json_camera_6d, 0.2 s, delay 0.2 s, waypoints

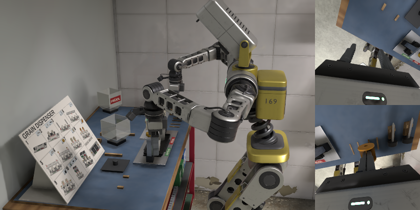R 94 -3 2119, 2 94 35, 20 -35 92, 1. L -10 151 1461, 2 94 35, -9 -35 93, 66. Base. Camera 1628, -3 -94 -35
{"right": {"position": [0.094, -0.003, 2.119], "rotation": [-0.979, -0.049, 0.197, 0.201, -0.345, 0.917], "gripper": 0.001}, "left": {"position": [-0.010, 0.151, 1.461], "rotation": [-0.996, 0.050, -0.077, -0.089, -0.345, 0.934], "gripper": 0.066}, "base": [0.000, 0.000, 0.000]}

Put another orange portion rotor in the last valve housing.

{"right": {"position": [0.056, -0.051, 1.992], "rotation": [-0.979, -0.045, 0.198, 0.201, -0.349, 0.915], "gripper": 0.000}, "left": {"position": [-0.010, 0.151, 1.462], "rotation": [-0.996, 0.053, -0.068, -0.083, -0.350, 0.933], "gripper": 0.066}, "base": [0.000, 0.000, 0.000]}
